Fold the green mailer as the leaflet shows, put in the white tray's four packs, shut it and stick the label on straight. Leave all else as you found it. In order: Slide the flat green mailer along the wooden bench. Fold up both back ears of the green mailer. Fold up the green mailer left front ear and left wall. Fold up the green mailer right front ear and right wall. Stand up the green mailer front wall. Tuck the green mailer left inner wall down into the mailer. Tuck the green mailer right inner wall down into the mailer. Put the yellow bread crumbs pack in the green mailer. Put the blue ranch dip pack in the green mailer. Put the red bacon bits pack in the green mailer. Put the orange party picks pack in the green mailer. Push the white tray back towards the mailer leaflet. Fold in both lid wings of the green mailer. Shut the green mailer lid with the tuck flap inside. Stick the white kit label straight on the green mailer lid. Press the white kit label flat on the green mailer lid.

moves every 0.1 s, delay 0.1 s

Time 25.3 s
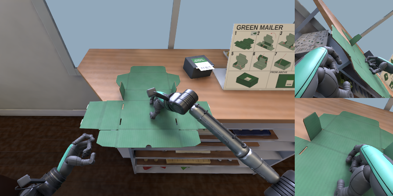C547 R500617344454589500500500600029t517517607i516577607m506543574r490540566l479539560e582593259 L450626305596500529529500404028t516483607i516423607m506457574r490460566l479461560e411590194 E500542

L501501504e488496504
L513500518
L523497532
R500511500 L522488529
Rt497499501 L514479518
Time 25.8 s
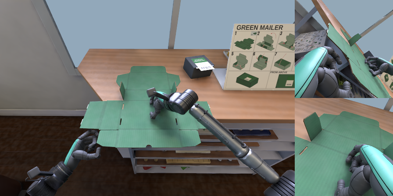C547 R500617344454589500500500600029t516517607i516577608m506543574r490540566l479539560e582593259 L455625312596500529529500404028t516483607i516423607m506457574r490460566l479461560e409592200 E500542

L509473508
L509470503500499501500
L514470502501498503500
L520474502502496506500
L523483502504493508500
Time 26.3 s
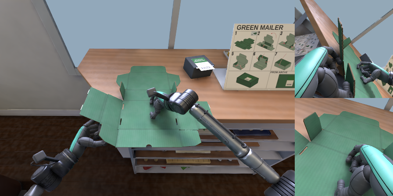C547 R500617344454589500500500600029t516517607i516577608m506543574r490540566l479539560e582593259 L463610316595503531531502405028t515483607i516423607m506457574r490460566l479461560e405590200 E500542

Ri500502501 L523491503508491508500i500500501
L521498503511490508500t502500500
L518503503512490508500e557515487
L515507504513490507500t501500500e563512490
Ri499502500 L513509504514491506500
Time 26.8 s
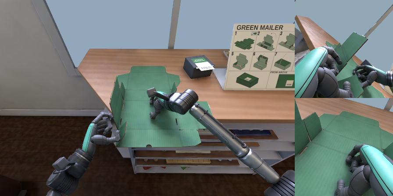C547 R500617344454589500500500600029t516517607i516577608m506543574r490540566l479539560e582593259 L473607317588509546544521412029t517484607i516423608m506457574r490460566l479461560e423595194 E500542

Rt497498500 L512511504515492505500
L511511504514492503500e549503507
L507508503509495501500t499500500
L503504502503498501500
Rt496498501i499501501
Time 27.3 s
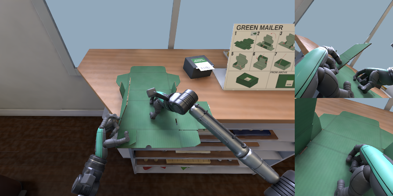C547 R500618344454589500500500600029t516517607i516578607m506543574r490540566l479539560e582593259 L478610319581502559552544427029t517484607i516422608m506457574r490460566l479461560e449598195 E500542

Lt498500500
Ri499500501 L500502501499501500500i500501499
L494499499494504501500
L487496498490507502500
L483493496488509502500
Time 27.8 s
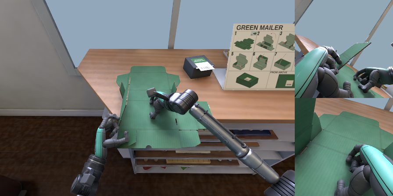C547 R500617344454589500500500600029t516516607i516578608m506543574r490540566l479539560e581593259 L476610318582507556549541423029t516483607i516422607m506457574r490460566l479461560e440597193 E500542

L482493495487509502500t499501500i500501500
L476497492488509502500
L470501489489509502500
Rt496499500 L468500487489508505500t501500500
L472497488491507508500
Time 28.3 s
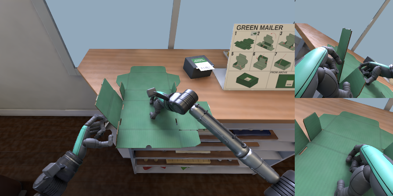C547 R500617344454589500500500600029t516516607i516578608m506543574r490540566l479539560e582593259 L463608312590521539534524409029t515484607i516423607m506457574r490460566l479461560e404585193 E500542

L484498493495505506500
Ri499500500
hold
hold
Ri500500499
